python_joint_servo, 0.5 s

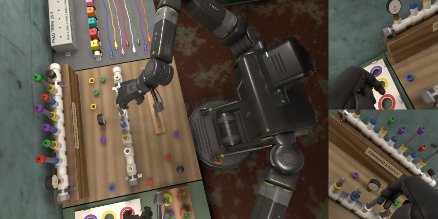R joints 131 31 -103 107 79 -75 78, 533 -77 193, 3 2 -100, 100 0 3, 31, tips 15 24 124, 24 70 125, 6 70 125, -10 40 66, -22 40 58. L joints 83 59 -48 98 74 -80 37, 575 303 163, 0 -24 -97, -100 0 0, 26, tips 15 -19 124, 15 -76 125, 6 -44 74, -10 -41 66, -21 -40 59. Torso joints 179. Base. Camera 464 193 991, -6 -27 -96, -98 19 0
right.servo_j([2.285, 0.548, -1.803, 1.868, 1.374, -1.304, 1.366])
right.gripper.move(0.031)
right.move_thumb(0.015, 0.024, 0.124)
right.move_index(0.024, 0.070, 0.125)
right.move_middle(0.006, 0.070, 0.125)
right.move_ring(-0.010, 0.040, 0.066)
right.move_little(-0.022, 0.040, 0.058)
left.servo_j([1.441, 1.034, -0.837, 1.707, 1.290, -1.397, 0.647])
left.gripper.move(0.026)
left.move_thumb(0.015, -0.019, 0.124)
left.move_index(0.015, -0.076, 0.125)
left.move_middle(0.006, -0.044, 0.074)
left.move_ring(-0.010, -0.041, 0.066)
left.move_little(-0.021, -0.040, 0.059)
torso.move(0.179)
base.move(0.000, 0.000, 0.000)

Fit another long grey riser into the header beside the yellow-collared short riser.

right.servo_j([2.289, 0.541, -1.811, 2.164, 1.333, -1.379, 1.653])
right.move_middle(0.006, 0.069, 0.125)
right.move_little(-0.022, 0.039, 0.060)
left.servo_j([1.439, 1.032, -0.839, 1.705, 1.289, -1.395, 0.646])
left.move_index(0.015, -0.075, 0.125)
left.move_little(-0.021, -0.039, 0.059)
